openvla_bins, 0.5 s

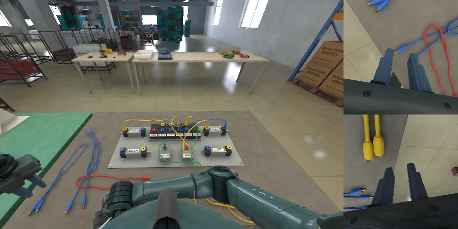R -229 388 391, -45 80 40, 41 58 -71, 22. L -457 247 383, 0 78 63, 62 -49 62, 24. Base. Head -2 39. Camera 585, 0 -78 -63

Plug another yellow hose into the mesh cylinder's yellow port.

117 119 157 128 141 138 32 128 128 128 128 128 128 56 128 128 128 128 128
